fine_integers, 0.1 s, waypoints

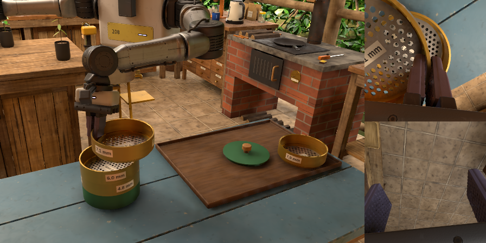R 520 -364 262, 2 1 -100, -32 -95 -2, 94. L 694 240 191, 29 5 -96, 15 -99 0, 6. Base. Camera 1329 708 589, -84 -32 -43, -37 93 4
51957,-36369,26231,-30866,5114,-290,9400,69411,24039,19051,-30745,-2238,-4563,606,0,0,0

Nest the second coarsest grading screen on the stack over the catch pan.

51880,-36304,26140,-30867,5112,-292,9400,69014,20334,17879,-30699,-2314,-4553,38,-7,-45,2
